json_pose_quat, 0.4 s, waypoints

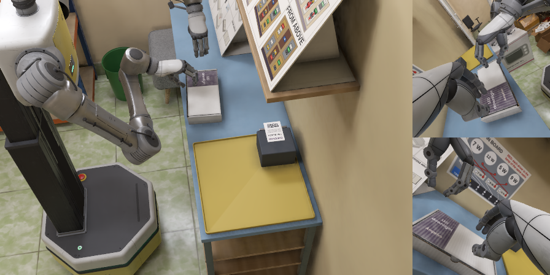R 503 71 918, 42 -4 -90, 90 -8 43, 31, tips 15 27 134, 25 74 136, 6 74 136, -11 75 131. L 561 209 945, 1 -9 -100, -8 99 -9, 23, tips 15 -31 134, 25 -70 136, 6 -70 135, -11 -71 131. Base. Camera 455 -1254 2170, 5 64 -77, 99 -15 -6
{"right": {"position": [0.503, 0.071, 0.918], "rotation": [0.162, 0.720, 0.658, 0.147], "gripper": 0.031, "thumb": [0.015, 0.027, 0.134], "index": [0.025, 0.074, 0.136], "middle": [0.006, 0.074, 0.136], "ring": [-0.011, 0.075, 0.131]}, "left": {"position": [0.561, 0.209, 0.945], "rotation": [0.001, -0.040, 0.998, -0.045], "gripper": 0.023, "thumb": [0.015, -0.031, 0.134], "index": [0.025, -0.070, 0.136], "middle": [0.006, -0.070, 0.135], "ring": [-0.011, -0.071, 0.131]}, "base": [0.000, 0.000, 0.000]}

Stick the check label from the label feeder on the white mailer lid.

{"right": {"position": [0.534, 0.023, 0.923], "rotation": [0.195, 0.611, 0.767, -0.020], "index": [0.025, 0.074, 0.135]}, "left": {"gripper": 0.022, "thumb": [0.015, -0.032, 0.134]}}
